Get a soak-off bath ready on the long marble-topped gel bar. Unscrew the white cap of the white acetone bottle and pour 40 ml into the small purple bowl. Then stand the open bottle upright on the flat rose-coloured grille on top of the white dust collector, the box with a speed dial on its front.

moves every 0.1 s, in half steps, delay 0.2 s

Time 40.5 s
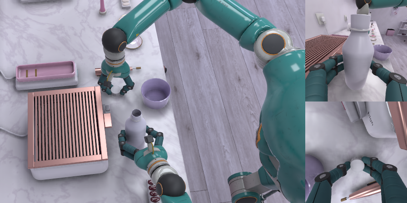C554 R483816490500600500403500525025t500479646i512522646m488522646e539749539 L500794437461534585592509538051t500536645i512468646m488468646e551773318

R500470500t500497500i500503500m500503500 L503492532468506514500
R500450500t500488500i500510500m500510500 L501492531466506512500
R501436501t500481500i500517500m500517500 L501492531465508514500
R500428503t500476500i500523500m500523500 L503498532465508514500
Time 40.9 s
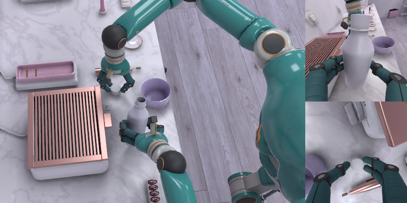C554 R483810490500600500403500525036t500474646i512527647m488527647e540747539 L500793443461550577592527529051t500536645i512468646m488468646e543764327

R500432503499500499500t500474500i500526500m500526500 L503504532468508514500
R499438501t500479500i500524500m500524500 L503506532468508514500
R499446501t500485499m500515499 L503508532468506514500
R500458503t500492499 L503508532468506514500e481456567
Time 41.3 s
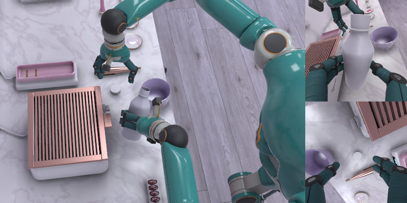C554 R483795490500600499403500525095t500444646i512556647m488556647e540742539 L500794450459564565590542515051t500536645i512468646m488468646e537755339

R499466504 L504510534466508512500
R500480503t500498500 L504510534466508512500
R500494500 L503510532468506514500
L502508530468506514500
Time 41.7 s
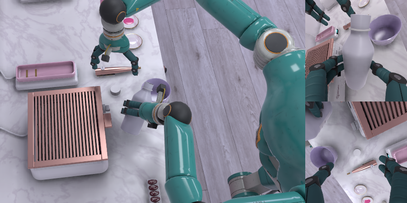C554 R483788491500600500403500525109t500436645i512563647m488563646e540740538 L501796457455574550585552498051t500536645i512468646m488468646e534746354

L502508527468506514500
L503506520472504515500
L503502511476502514500
L502498504481500512500
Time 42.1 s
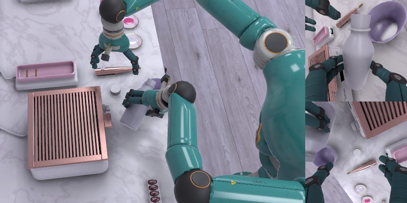C554 R483788491500600500403500525110t500436645i512563647m488563646e540740538 L501799463449579534579559482051t500536645i512468646m488468646e534740369

L500496500485498510500
L501496499489500506500
L500494500492500503500
L500496500494500503500
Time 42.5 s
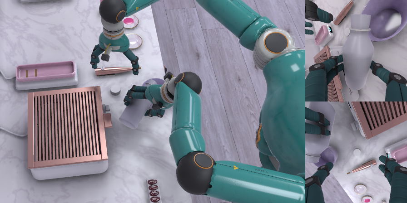C554 R483788491500600500403500525110t500436645i512563647m488563646e540740538 L501798463443579525574562475051t500536645i512468646m488468646e535737375

hold
hold
hold
hold
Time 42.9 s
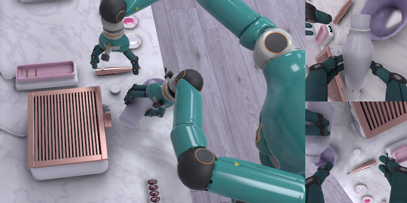C554 R483788491500600500403500525110t500436645i512563647m488563646e540740538 L501798463442578523574562473051t500536645i512468646m488468646e535736377

hold
hold
hold
hold
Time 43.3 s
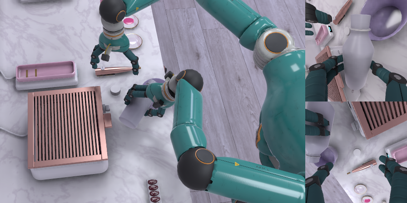C554 R483788491500600500403500525110t500436645i512563647m488563646e540740538 L501798463442578523574562473051t500536645i512468646m488468646e535736377

L501494501493500504500
L501490501486500509500
L503488503486500509500
L501488501488500507500
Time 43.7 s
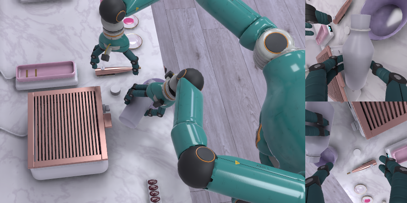C554 R483788491500600500403500525110t500436645i512563647m488563646e540740538 L501797463440578519572563470051t500536645i512468646m488468646e536735379

L501488501488500507500
L501490501489500506500
L501492501493500504500
L500494500494500503500
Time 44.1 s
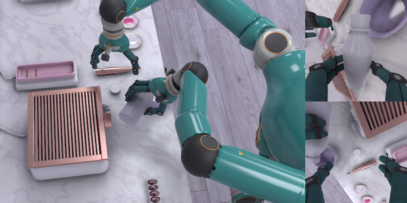C554 R483788491500600500403500525110t500436645i512563647m488563646e540740538 L501795463436576512568564465051t500536645i512468646m488468646e537732384

hold
hold
hold
hold
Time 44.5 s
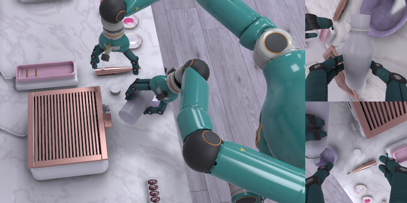C554 R483788491500600500403500525110t500436645i512563647m488563646e540740538 L501794463435575510567564463051t500536645i512468646m488468646e538731385

hold
hold
hold
hold
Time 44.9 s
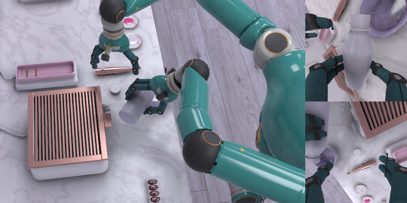C554 R483788491500600500403500525110t500436645i512563647m488563646e540740538 L501794463435575510567564463051t500536645i512468646m488468646e538731385

hold
hold
hold
hold
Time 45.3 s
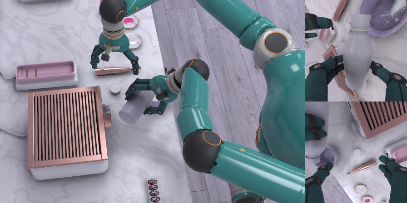C554 R483788491500600500403500525110t500436645i512563647m488563646e540740538 L501794463435575510567564463051t500536645i512468646m488468646e538731385

hold
hold
hold
hold
